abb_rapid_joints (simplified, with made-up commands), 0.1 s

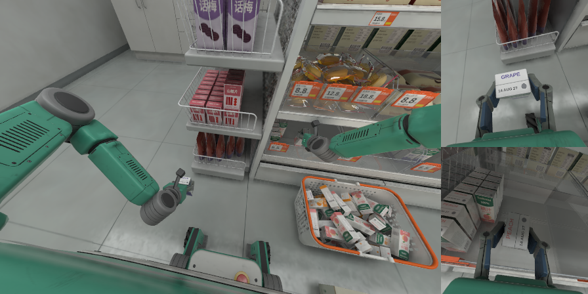R joints 96 20 24 80 -2 41 -28, 714 -315 283, 87 -1 -49, -1 -100 0, 36. L joints 80 30 37 129 1 85 -46, 377 213 230, 71 0 -71, 0 -100 0, 47. Torso joints 7. Base. Head 10 50. Camera 119 13 820, 63 11 -77, 17 -98 0
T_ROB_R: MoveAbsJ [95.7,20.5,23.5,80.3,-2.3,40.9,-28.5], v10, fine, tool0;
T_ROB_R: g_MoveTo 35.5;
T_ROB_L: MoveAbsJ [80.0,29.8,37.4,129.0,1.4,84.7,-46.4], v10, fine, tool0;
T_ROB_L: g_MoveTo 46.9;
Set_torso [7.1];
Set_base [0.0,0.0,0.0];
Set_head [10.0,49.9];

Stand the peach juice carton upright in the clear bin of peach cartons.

T_ROB_R: MoveAbsJ [96.0,17.3,20.6,75.4,5.6,29.9,-31.1], v200, fine, tool0;
T_ROB_R: g_MoveTo 32.0;
T_ROB_L: MoveAbsJ [80.0,29.8,37.4,129.1,1.4,84.8,-46.4], v10, fine, tool0;
T_ROB_L: g_MoveTo 45.0;
Set_head [9.9,49.9];
